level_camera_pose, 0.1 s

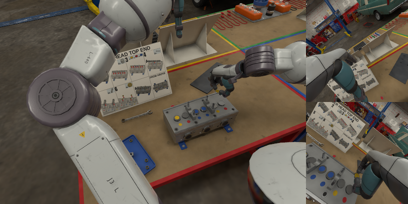R 247 590 584, 0 100 0, -43 0 90, 7, tips 25 38 133, 27 75 136, 9 55 81. L 44 314 687, 0 100 0, 33 0 -95, 119, tips 22 14 152, 30 -130 154, 6 -130 154. Base. Camera 752, -7 73 68, 100 9 0
R562647396500600500457500590007t500500500i500500500m500500500 L511578422500600500533500405119t500500500i500500500m500500500 B500500500

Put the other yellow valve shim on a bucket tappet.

R559650391500600500457500590000t500503499i500497499 L511579422
